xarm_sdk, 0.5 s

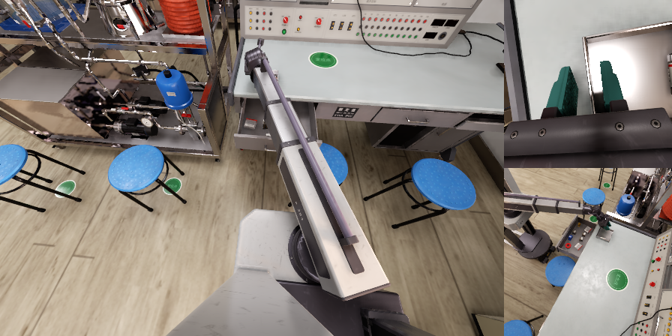R 845 233 43, 68 1 -73, 2 -100 0, 30. Camera 19 176 569, 47 4 -88, 9 -100 0
arm.set_servo_cartesian([845.5, 233.5, 43.0, -179.6, -42.9, 0.6])
arm.set_gripper_position(271)

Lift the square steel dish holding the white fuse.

arm.set_servo_cartesian([845.5, 233.5, 30.8, -179.6, -42.9, 0.6])
